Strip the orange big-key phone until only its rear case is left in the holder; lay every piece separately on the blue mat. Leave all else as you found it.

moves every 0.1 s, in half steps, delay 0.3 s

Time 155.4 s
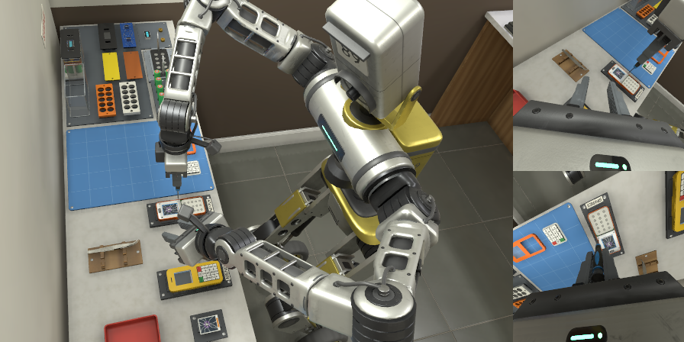C552 R478724420501600500490500400016e488643486 L480717381442565549565500576034e562648313

R501498502500616500500
R501500502500610500500
R502500499500570500500
hold
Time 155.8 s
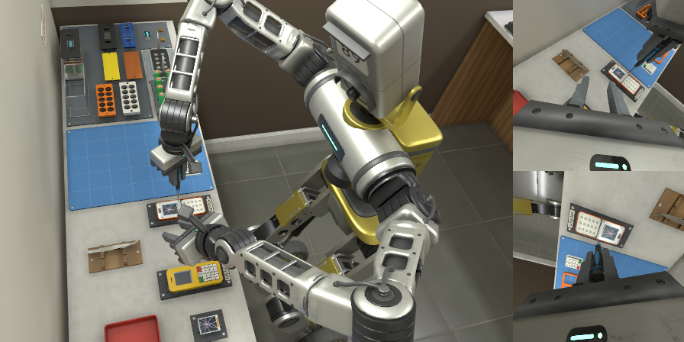C552 R478724420501600500418500443016e490639485 L480717381442565549565500576034e562648313

hold
hold
hold
R500506500
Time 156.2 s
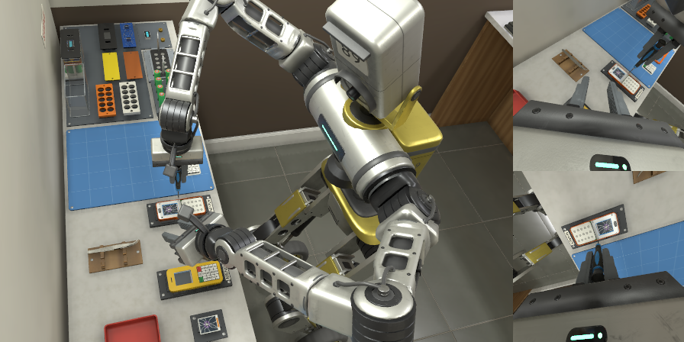C552 R478724420500600500402500481016e490637484 L480717381442565549565500576034e562648313

R498512501500494500500
R498510501500454500500
R498504501500408500500
R500502500500386500500
R499502498500384500500
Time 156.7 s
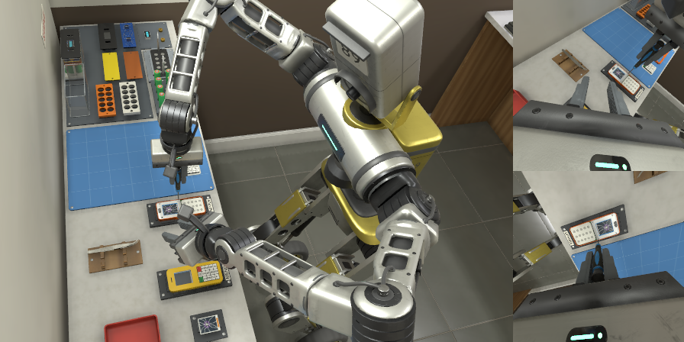C552 R478725420501600500403501476016e490639484 L480717381442565549565500576034e562648313

R499502498500384500500e490522508
R497502499497382499500
R499502498497382499500
R499502498500384500500e493518505
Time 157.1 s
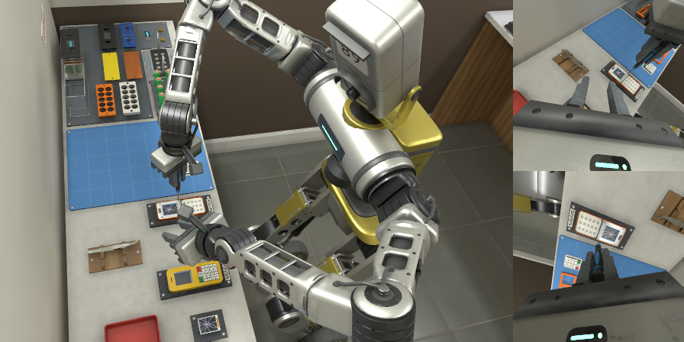C552 R478725420500600501452501412016e487644486 L480717381442565549565500576034e562648313

R501502497500384500500
R500502500500382500500
R500502500497382499500e494518507
R502502499499382498500
